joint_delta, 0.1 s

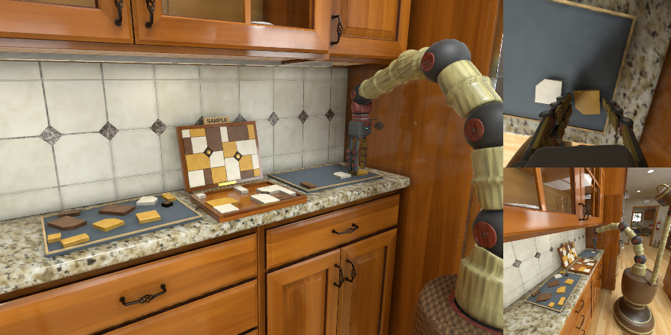R joints 40 18 19 70 0 72 -32, 531 -414 44, 1 0 -100, -14 -99 0, 64. Torso joints 28. Base. Camera 39 847 351, 62 -75 -23, -77 -63 -2

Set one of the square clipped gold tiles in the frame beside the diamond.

R500501504503500492500500 B500500500
